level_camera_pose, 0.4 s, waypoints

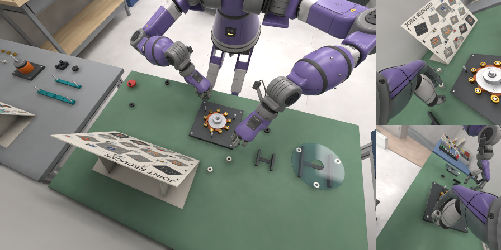R 17 621 492, -1 100 1, 83 1 -56, 11, tips 14 34 124, 24 61 125, 6 59 125, -10 43 56. L 152 595 261, 0 100 0, 78 0 63, 29, tips 15 -25 124, 24 -69 125, 6 -69 125, -10 -40 66. Base. Camera 696, -7 88 48, 100 8 0
R504655373499600501583501444011t500500500i500500500m500500500r500500500 L538649315500600500578500563029t500500500i500500500m500500500r500500500 B500500500

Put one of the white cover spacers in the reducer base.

R508649350497600501579503439000t502515495i498490496m500494498r500499500 Lr501500499
